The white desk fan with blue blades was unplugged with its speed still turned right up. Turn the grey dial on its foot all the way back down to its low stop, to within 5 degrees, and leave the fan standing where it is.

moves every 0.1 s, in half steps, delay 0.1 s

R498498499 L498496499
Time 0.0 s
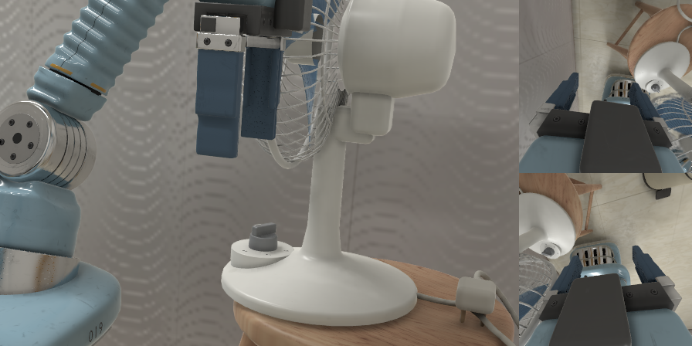C511 R499521384500600500472500404094e420463376 L543514485500600500472500404094e468468510

R498502499 L498502499
R498516499e502518501 L498516499e503518499
R500534500e502536501 L499534502e502536501
R499548502e502548501 L499548502e500548500
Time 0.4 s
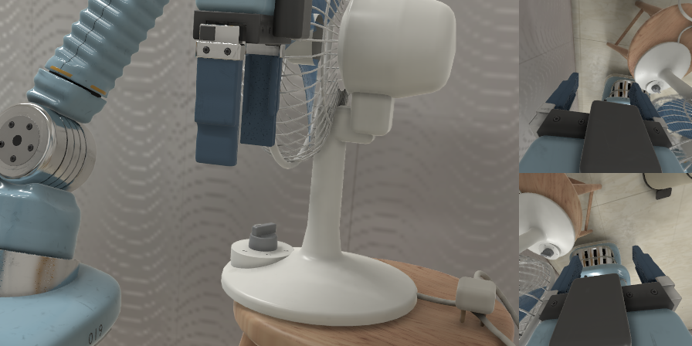C511 R499524384500600500472500404094e420464376 L543517485500600500472500404094e468469510

R497552501e501548498 L497552501e500546500
R498548499e501546498 L498548499e500546500
R498540499e502546501 L500540500e503546499
R500528500e501544503 L500528500e503546497
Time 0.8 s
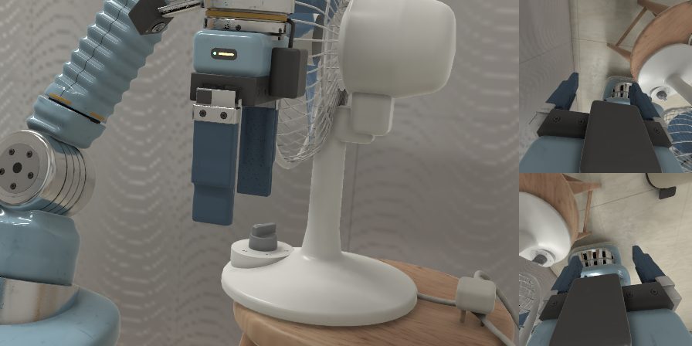C511 R499534384500600500472500404094e420473376 L543527485500600500472500404094e467479511

Re502530501 Le503532497
R498502499
L498496499
hold
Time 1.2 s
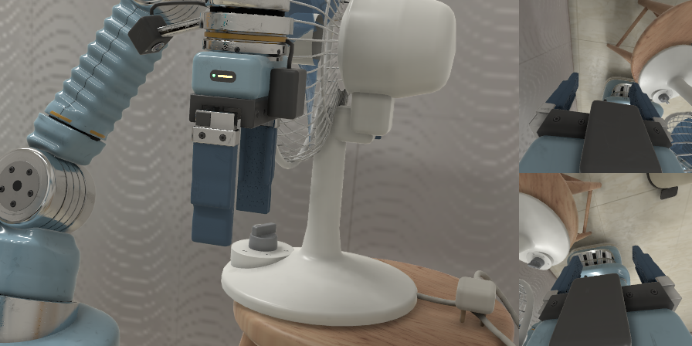C511 R499537384500600500472500404094e420479376 L543530485500600500472500404094e468485510

hold
hold
R494498499499502497462
R483498499497506492500
R467498501495510487500
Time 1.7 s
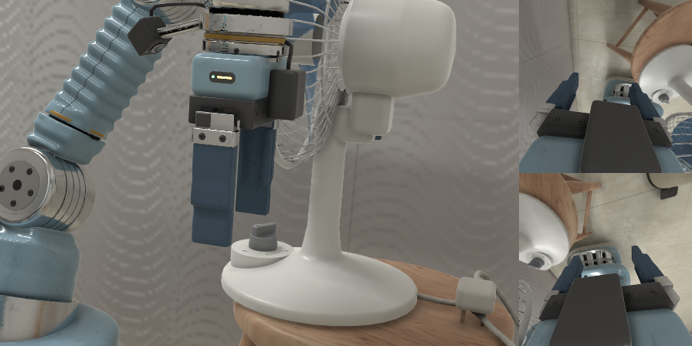C511 R499537384500600500472500404084e419479376 L543530485500600500472500404094e468485510

R456498507493514482500
R450500520490520478500
R453502534486524477500
R461506555483526478500
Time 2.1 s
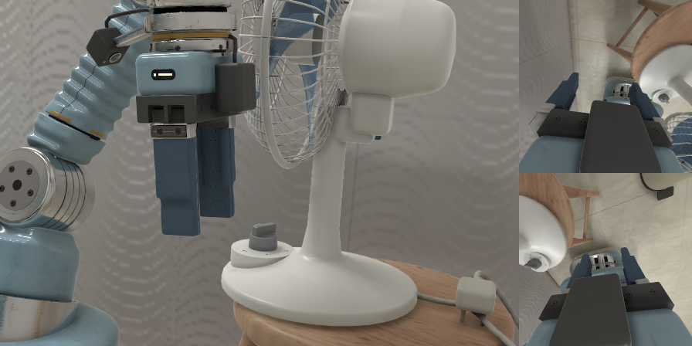C511 R491537385512599494463499407056e406478374 L543530485500600500472500404094e468485510

R472508571483528480500
R487512586482528481500
R500514593481528483500
R512516599479526482500
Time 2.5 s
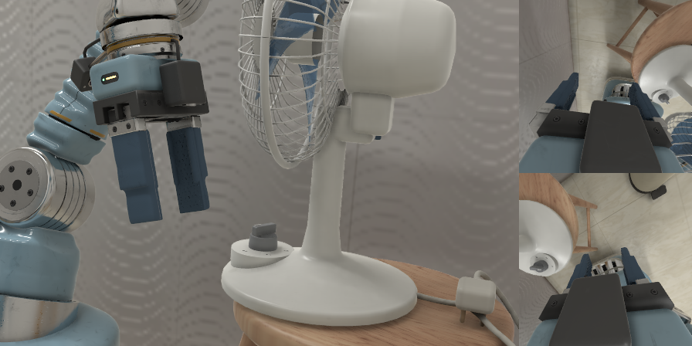C511 R486540399524595479445495416056e401477375 L543530485500600500472500404094e468485510

R521516600479526482500
R527518596478524480500
R532518589478524480500
R535516582479524478500
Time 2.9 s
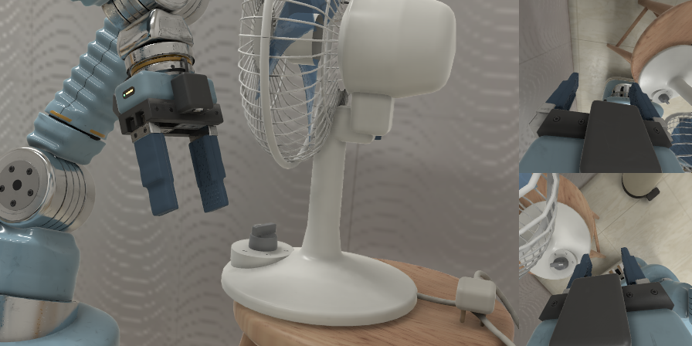C511 R489543418529587460431491429056e415476387 L543530485500600500472500404094e468485510

R538516575480524476500
R536514568480522476500
R536514559480522476500
R534510549482520477500
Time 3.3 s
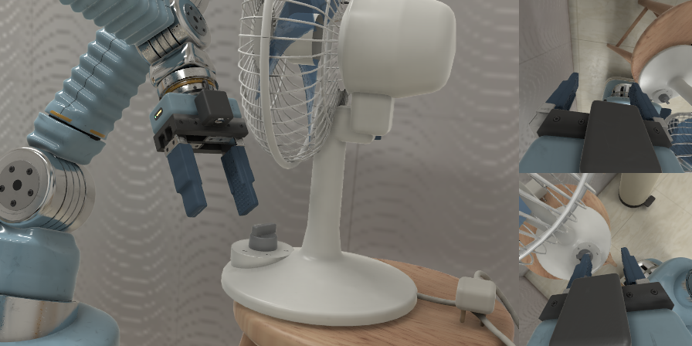C511 R496547434534575443419493442056e430479406 L543530485500600500472500404094e468485510

R527508538485516479500
R520504526489510485500
R512502514493506491500
R505500504
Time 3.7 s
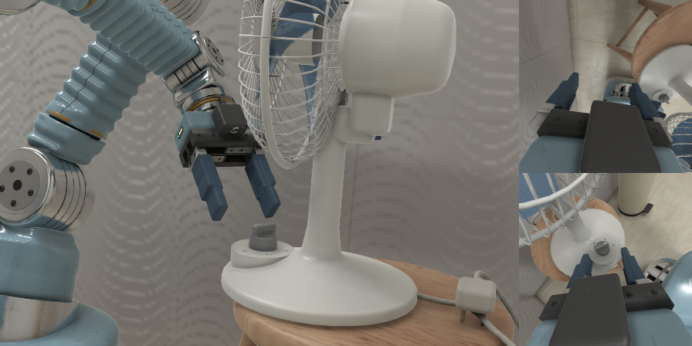C511 R502549442536563431412499453056e437485421 L543530485500600500472500404094e468485510

hold
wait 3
R498496499
R498494499
hold
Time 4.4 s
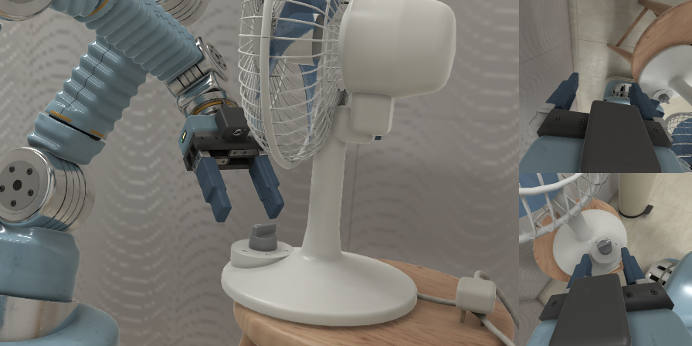C511 R503550443536561430411500454056e438486423 L543530485500600500472500404094e468485510

hold
hold
R502498494500502500490
R505502489498506499500
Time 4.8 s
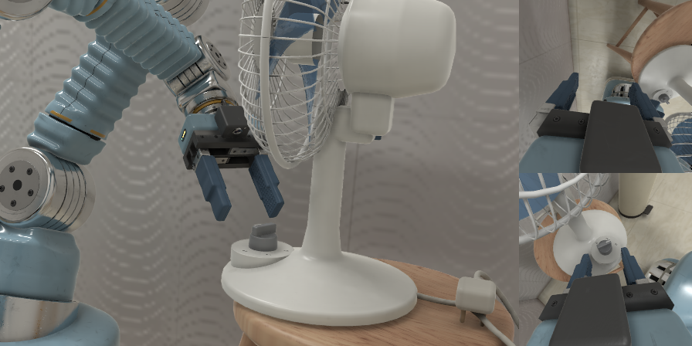C511 R503549443536562430411500454055e438486423 L543530485500600500472500404094e468485510

R509508480499510497500
R514512473499514497500
R514512467496516498500
R512510466496516498500
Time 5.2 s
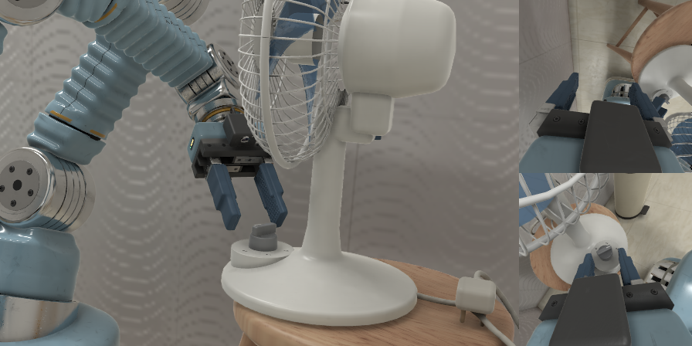C511 R505551439531560427408500461046e440487423 L543530485500600500472500404094e468485510

R509506473496512498500
R506504481498508499500
R502500490
R500498496500500500481
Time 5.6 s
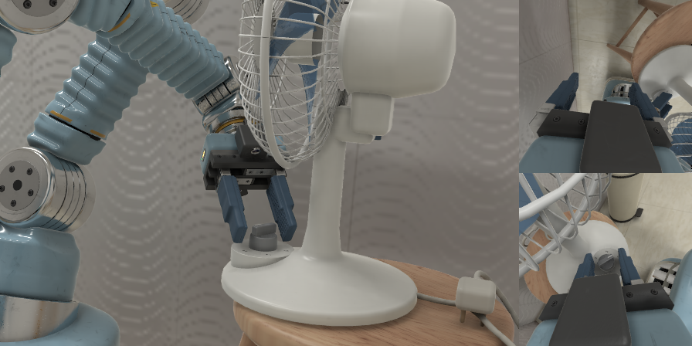C511 R507553434526559423405500468046e443489423 L543530485500600500472500404094e468485510

hold
R498496499500498500500
R498496499500494500500
R498496499500490500500
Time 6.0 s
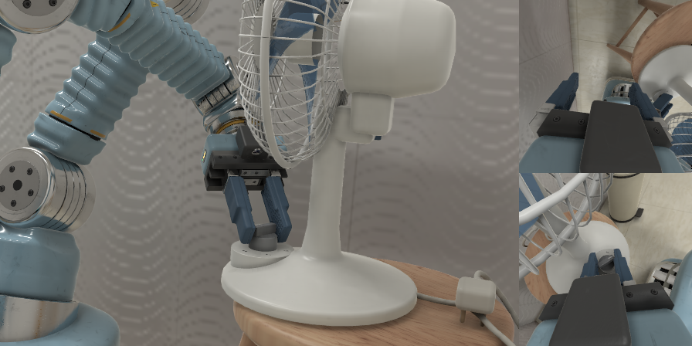C511 R507553434526559423406500467031e443489423 L543530485500600500472500404094e468485510

R498496499500482500495
R500496500500474500500
R500496500500466500500
R500496500502462501500
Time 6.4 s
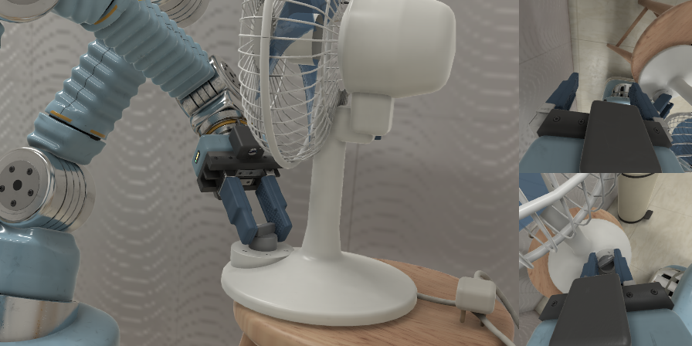C511 R508553434537558428411500454031e440486420 L543530485500600500472500404094e468485510

R499496502504460502500
R499496502504460502500
R499498502503460503500
R501498503505460504500
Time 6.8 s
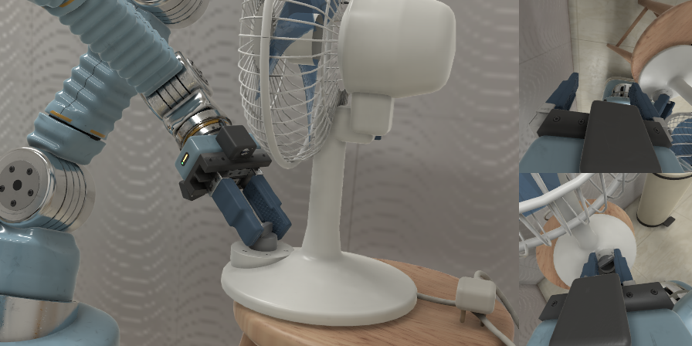C511 R508553435555560442428500431031e434482413 L543530485500600500472500404094e468485510

R501498503506460507500
R501498503506460507500
R501498503506460507500
R501498503506460507500
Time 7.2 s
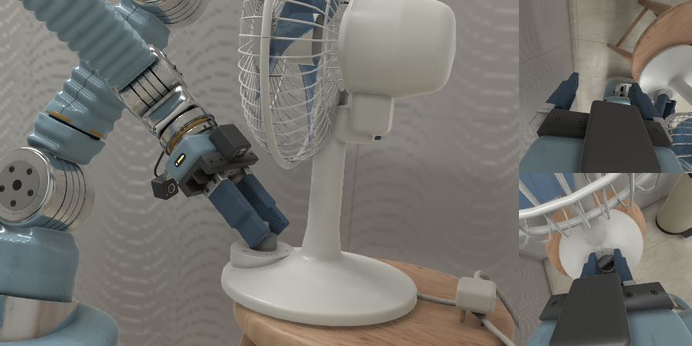C511 R509553435566564461450499414031e428478403 L543530485500600500472500404094e468485510

R501498503504460506500
R501498503503460503500
R499496502502460501500
R498496504500460500500
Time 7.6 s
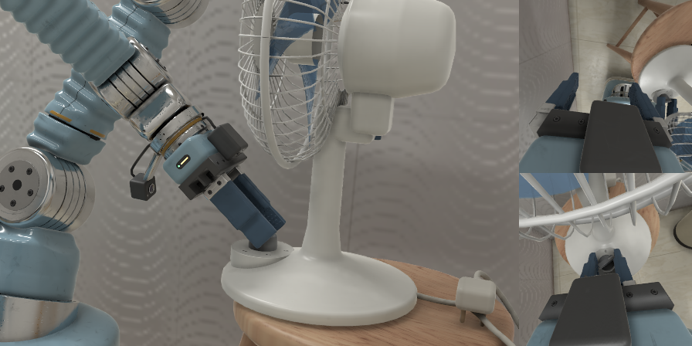C511 R509553436572567482476500403031e422477393 L543530485500600500472500404094e468485510

R498496504501460498500
R498496504501460498500
R498496504502460496500
R498496504502460496500
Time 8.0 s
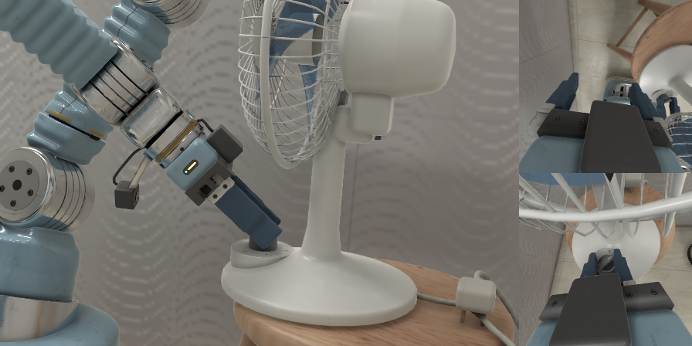C511 R509553436575566503504500400031e416476386 L543530485500600500472500404094e468485510

R498496504502460494500
R498496504502462494500
R497496503502462494500
R497496503502460494500
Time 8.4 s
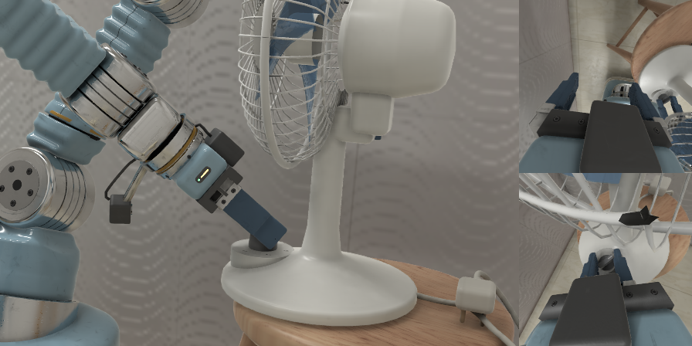C511 R509553437573564524532500405031e411477380 L543530485500600500472500404094e468485510

R497496503505460493500
R497496503505462493500
R497496503506462492500
R497496503508462491500
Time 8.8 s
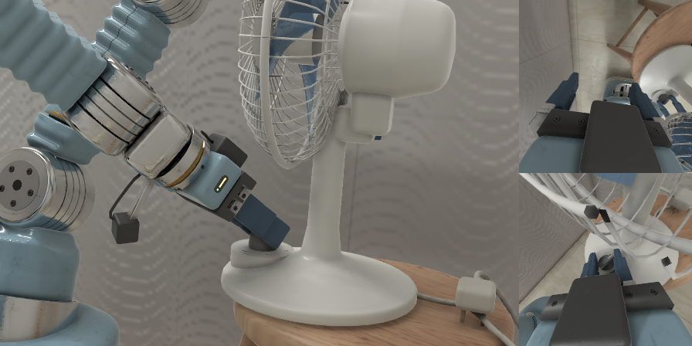C511 R509553438566559546557500418031e410477377 L543530485500600500472500404094e468485510

R497496503508466491500
R497496503508472492500
R497496503507476494500
R497496501504484495500
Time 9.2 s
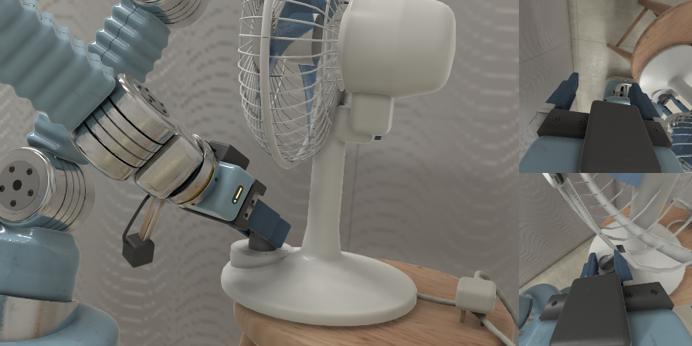C511 R508553438558553562573500432031e412478375 L543530485500600500472500404094e468485510

R499496502503492499500
hold
R499496502500496500500
hold
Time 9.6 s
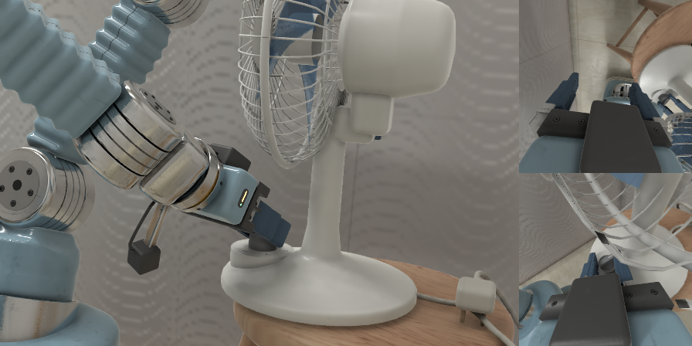C511 R508553438555552565576500435031e413478375 L543530485500600500472500404094e468485510

hold
hold
R499496502500498500515
hold
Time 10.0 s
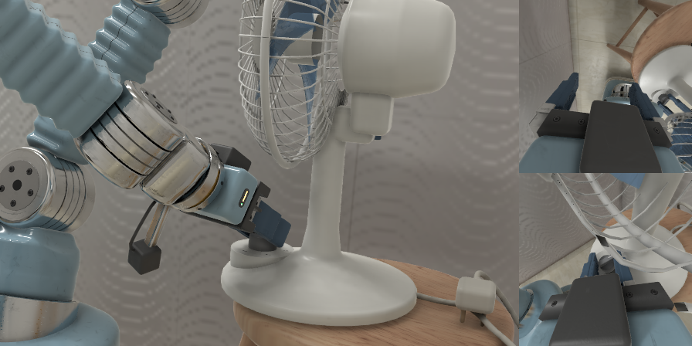C511 R508553438555552565576500436032e413478375 L543530485500600500472500404094e468485510

hold
hold
R494496493
R487494486
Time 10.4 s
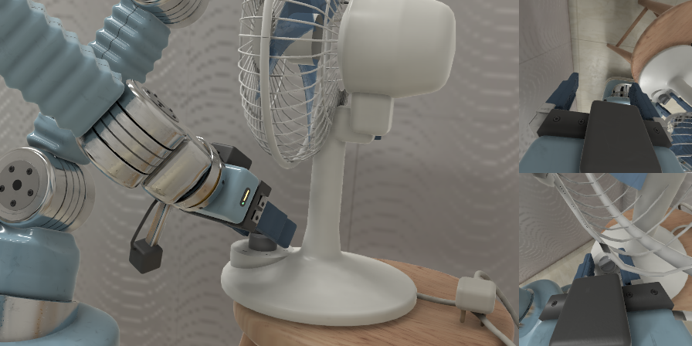C511 R508553438554552566577500436046e413478375 L543530485500600500472500404094e468485510

R472488469501502498500
R454480450503504499500
R440470436503508497500
R434468435504510495500
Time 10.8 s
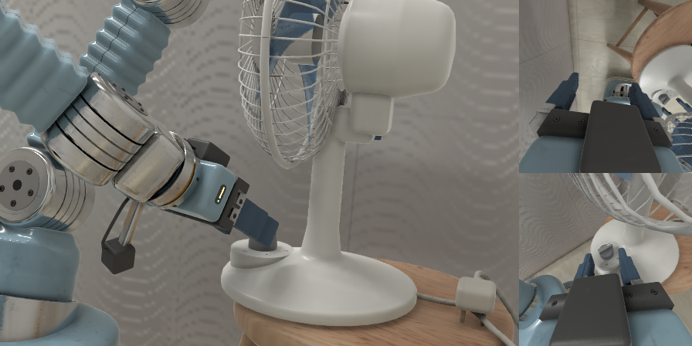C511 R501550431556551565576500435046e406478373 L543530485500600500472500404094e468485510

R442470447504510495540
R457478462503510497540
R474486480503506499540
R488494493500502500532
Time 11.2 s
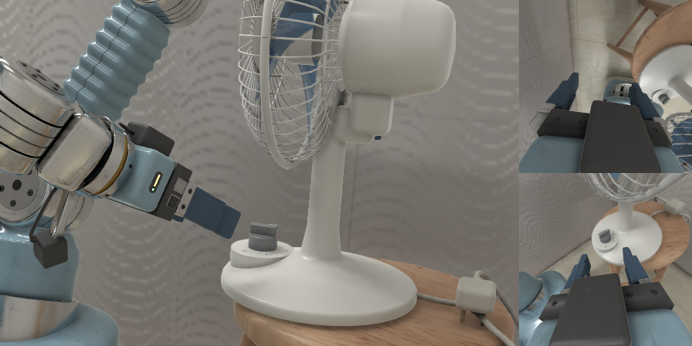C511 R491545421562547563571500430069e387480370 L543530485500600500472500404094e468485510

hold
hold
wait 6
R498496499
hold
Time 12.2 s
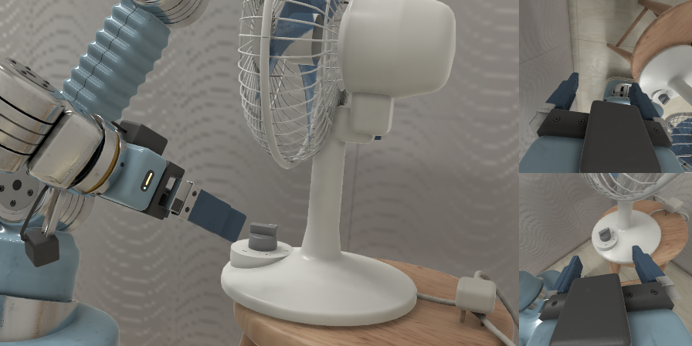C511 R491545421562547562571500429094e384480370 L543530485500600500472500404094e468485510

hold
hold
hold
hold
